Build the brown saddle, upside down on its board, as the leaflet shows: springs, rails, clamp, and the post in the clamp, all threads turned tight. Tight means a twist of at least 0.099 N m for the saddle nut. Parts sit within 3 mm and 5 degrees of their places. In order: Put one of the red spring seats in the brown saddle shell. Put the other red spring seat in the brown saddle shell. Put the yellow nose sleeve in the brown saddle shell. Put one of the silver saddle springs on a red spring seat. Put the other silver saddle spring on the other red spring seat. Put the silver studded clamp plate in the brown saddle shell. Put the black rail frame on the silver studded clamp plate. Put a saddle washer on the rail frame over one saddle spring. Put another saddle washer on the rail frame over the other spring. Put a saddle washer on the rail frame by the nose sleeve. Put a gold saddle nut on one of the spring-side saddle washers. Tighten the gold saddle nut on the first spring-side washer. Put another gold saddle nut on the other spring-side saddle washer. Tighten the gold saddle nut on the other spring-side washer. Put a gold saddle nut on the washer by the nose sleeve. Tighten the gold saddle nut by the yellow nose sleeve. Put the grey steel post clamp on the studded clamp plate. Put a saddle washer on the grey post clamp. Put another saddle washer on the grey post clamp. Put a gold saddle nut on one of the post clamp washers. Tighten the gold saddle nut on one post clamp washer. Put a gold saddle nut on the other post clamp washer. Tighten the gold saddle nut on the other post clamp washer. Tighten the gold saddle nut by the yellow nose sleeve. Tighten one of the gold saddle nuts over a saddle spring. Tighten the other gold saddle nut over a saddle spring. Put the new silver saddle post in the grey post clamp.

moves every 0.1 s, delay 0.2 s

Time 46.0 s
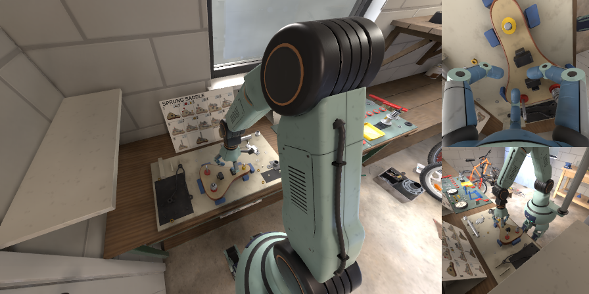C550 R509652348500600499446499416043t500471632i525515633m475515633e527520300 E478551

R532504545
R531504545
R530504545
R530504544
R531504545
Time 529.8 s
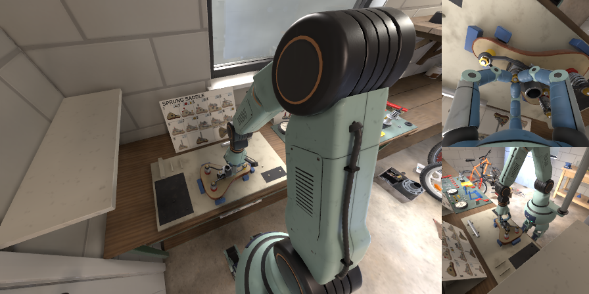C550 R515651344500600500409500458014t500485633i513507633m487508633e530518297 E478551

R500500500500497500500
R500500500500520500500t500502498i496498497m503498497
R500501500500538500500t500504496i494497495m506496495
R500501500500539500500
R500501500500532500500t500503498i496498497m504497497
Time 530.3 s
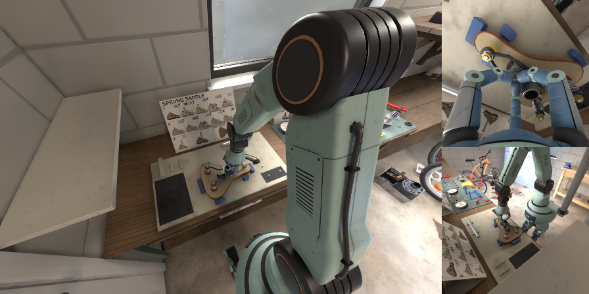C550 R515651344500600500410500456008t500489633i510506634m489507634e530518297 E478551

R500500500500519500500t500501500i499499499m502499499
R500500500500503500500t500499501i501500501m499501501
R500501500500480500500t500496500i503502500m497502500
R500501500500462500500t500496500
R500501500500460500500t500497500i503501500
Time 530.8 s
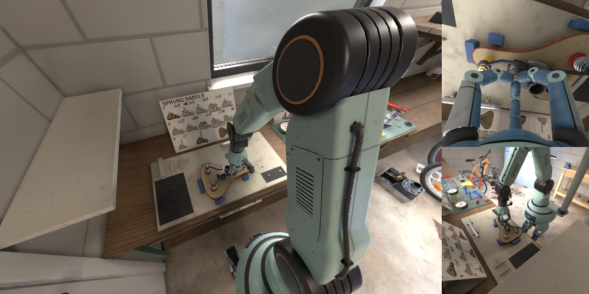C550 R515651344500600500401500488008t500488633i510506634m489506633e530518297 E478551

R500500500500469500500t500506499i495497499m505497499
R500500500500482500500t500506499i495497499m505497499
R500500500500497500500i495497499m505497499
R500500500500520500500t500502498i496498497m504498497
R499501500500538500500t500503497i495497495m506497495
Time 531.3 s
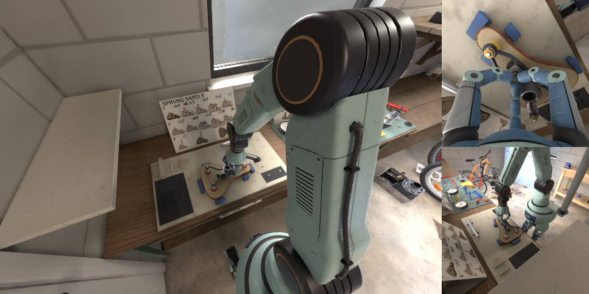C550 R515651344500600500421500439009t500488633i511506634m488507634e530518297 E478551

R500501500500540500500m505496495
R500501500500533500500
R500500500499519500500t500504497i493498496
Rt500505497i493498496m505495496
hold
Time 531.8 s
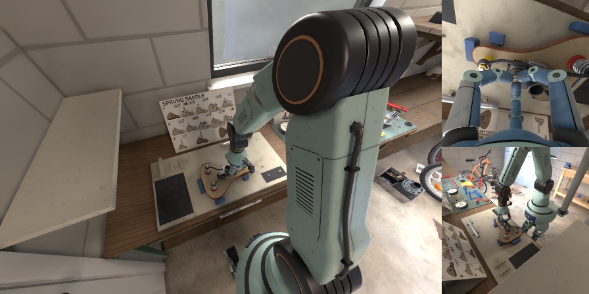C550 R515651344500600500400500491009t500488632i511505632m490507633e530518297 E478551

Rt500506497i492497495m506494495
Rt500504497i493498496m505495496
Rt500501499i498499499m502498499
R500501501500497500500t500499500i501500500m499501500
R500501501500479500500t500498500i502501500m498501500
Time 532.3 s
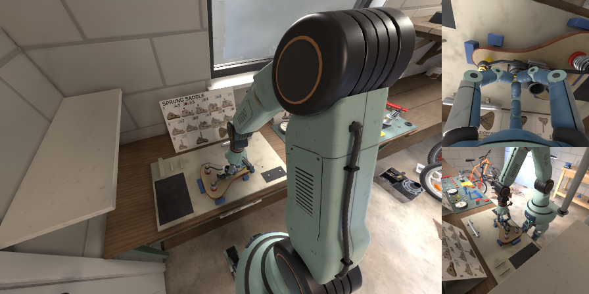C550 R515651344500600499400500493008t500488632i511505633m490507633e530518297 E478551

R500501500500462500500
R500501500501460500500
R500500500501470500500t500505500i499501500m504497500
R500500500500482500500i499501500m504497500
R500500500500497500500t500502500m504497500
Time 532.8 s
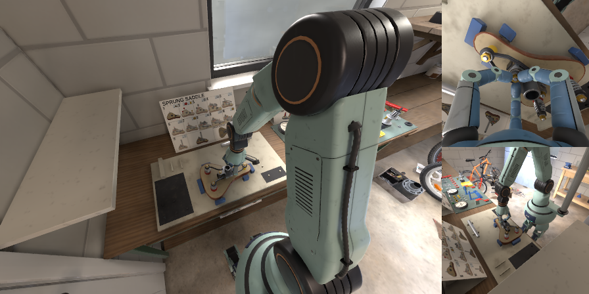C550 R515651344500600500415500447012t500486632i513506633m488508633e530518297 E478551

R500500500500520500500t500502498i496498498m503497497
R500501499500539500500t500503497i495497497m504496496
R500501499500540500500
R500501500499531500500t500503498i497498498m503498497
R500501500499518500500t500501499i499499499m502500499
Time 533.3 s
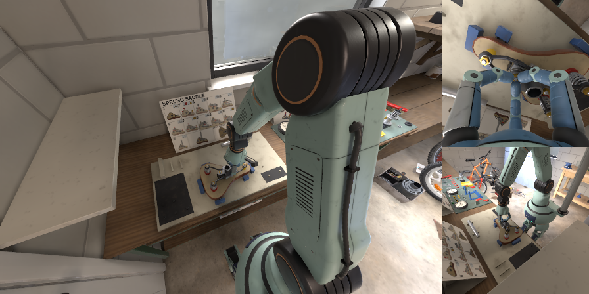C550 R515651344500600500404500471009t500488633i511507632m490506633e530518297 E478551

R500501500500503500500t500499500i502500500m500501500
R500501500500480500500t500498500i503501500m498502500
R500500500500462500500
R500500500500461500500i500500501
R500500500500468500500t500505500i496498500m504497500
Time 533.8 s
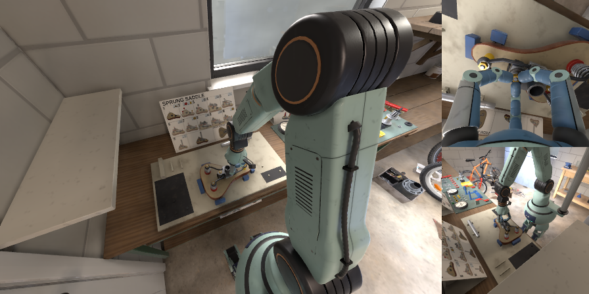C550 R515651344500600500404500473012t500487633i513507632m489507632e530518297 E478551

R500500500500482500500i496498500m504497500
R500500500500497500500t500505500i495498500m504497500
R500501500500520500500t500502498i497498498m503498497
R499501500500538500500t500503496i495497496m505497495
R499501500500540500500
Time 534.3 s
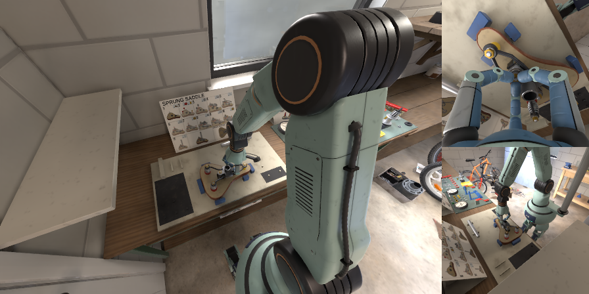C550 R515651344500600500418500443009t500489634i511506634m489507634e530518297 E478551

R500501500500532500500t500502499i497499498m503498498
R500501500500519500500t500501500i499500500m501500500
R500501500500503500500t500499501i501501501m499501501
R500501500500481500500t500497501i503502501m497502501
R500501500500462500500
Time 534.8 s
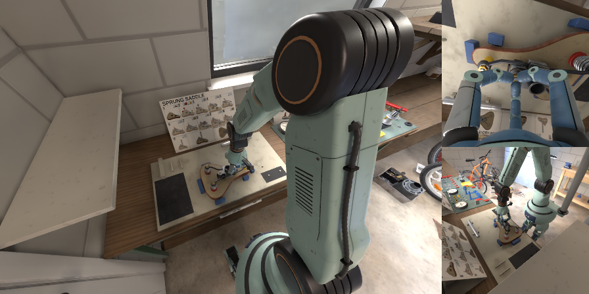C550 R515651344500600500400500493008t500489632i511505632m490507632e530518297 E478551

R500501500500460500500
R500500500500468500500t500506500i495498500m504497500
R500500500500483500500t500506499
R500500500500498500500t500501499i494498499
R500500500500520500500t500503497i496498496m504497496
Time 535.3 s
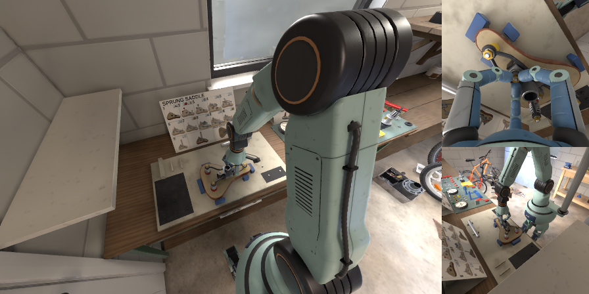C550 R515651344500600500420500440010t500488634i512506634m489507633e530518297 E478551

R500501500500538500500t500504497i495497495m506496495
R500501500500540500500t500505497
R500501500500533500500t500503498i496498497m503497497
R500501500500519500500t500501499i498499499m501499499
R500501500500502500500t500499500i501501500m499500500
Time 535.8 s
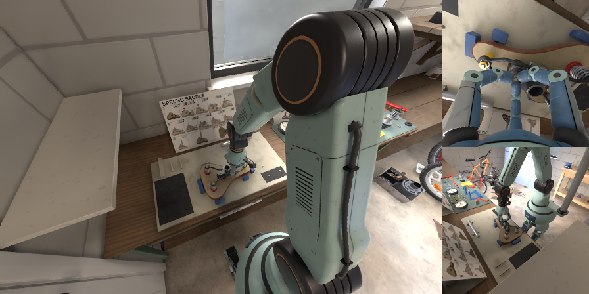C550 R515651344500600500403500477009t500488633i512506633m490507633e530518297 E478551

R500501500500480500500t500497500i502502500m497501500
R500501500500463500500
R500500500500461500500
R500500500500469500500t500505500i495498500m504497500
R500500500500482500500
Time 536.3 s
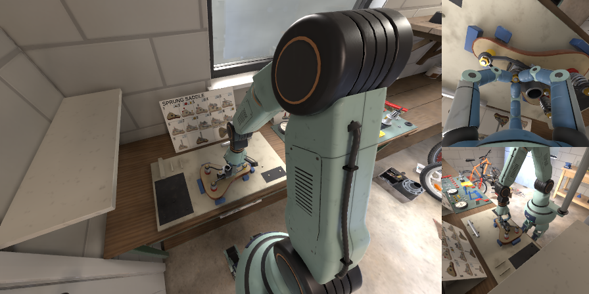C550 R515652344500600500409500458014t500486633i514507633m487508633e530518297 E478551

R500500500500497500500t500505500
R500500500500520500500t500502498i497498497m503498497
R500500500500538500500t500503496i495497495m505497495
R500501500500540500500
R500501500500532500500t500502498i496498497m503498497
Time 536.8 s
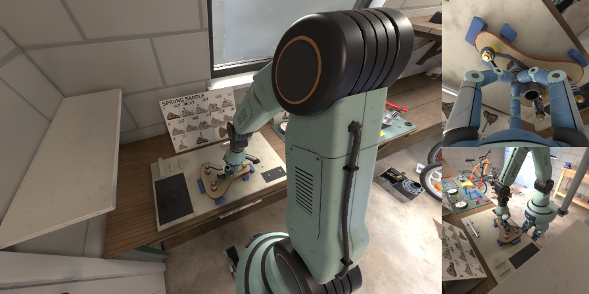C550 R515651344500600500410500456008t500489633i511506633m489506633e530518297 E478551

R500500500500517500500t500501500i499499500m501500500
R500500500500502500500t500499501i501501501m499501501
R500500500500480500500t500497501i503502501m497502501
R500501500500462500500
R500501500500461500500
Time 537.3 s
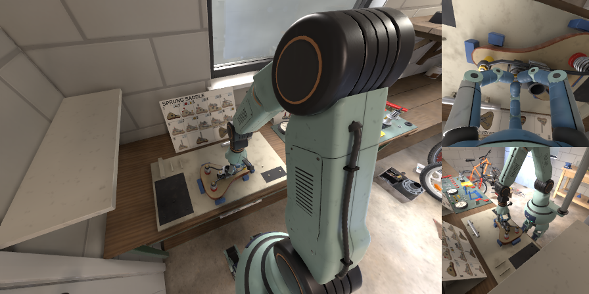C550 R515651344500600500401500487008t500488632i511506633m489506633e530518297 E478551

R500500500500470500500t500506499i495497499m505497499
R500500500500482500500t500506499
R500500500500498500500t500503499
R499500500500520500500t500503498i496497497m504498497
R499501500500538500500t500504496i495497495m505497495
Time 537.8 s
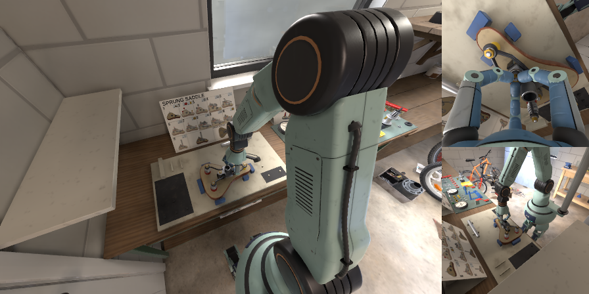C550 R515651344500600500421500439009t500488634i511507634m488507634e530518297 E478551

R500501500500540500500t500504497
R500501500500532500500t500503498i496498497m503498498
R500500500500518500500t500501500i498499500m501499500
R500500500500503500500t500499501i501500501m499500501
R500501500500480500500t500497500i503501500m497501500
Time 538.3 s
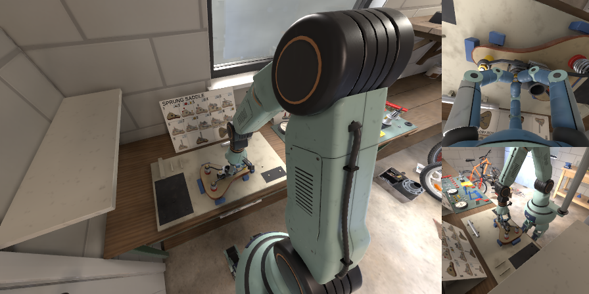C550 R515651344500600500400500491009t500488633i512506633m489507633e530518297 E478551

R500501500500462500500t500497500
R500501500500461500500i502501500
R500500500500468500500t500506499i494498499m505498500
R500500500500483500500t500506499i494498499m505498500
R500500500500498500500t500506499i494498499m505497499
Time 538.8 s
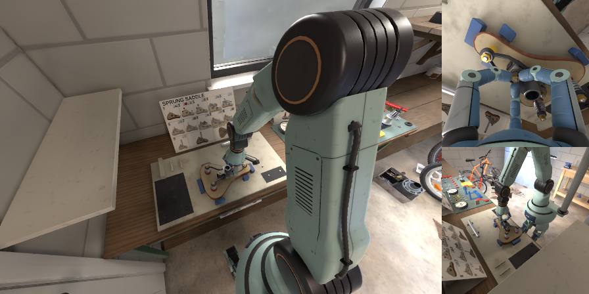C550 R515652344500600500415500447015t500485633i514507633m487507633e530518297 E478551

R500500500500520500500t500502498i497498497m503498497
R499500500500538500500t500503497i495497496m505497496
R499501500500539500500
R500501500500532500500t500504497
R500500500500518500500i494497496m505497496
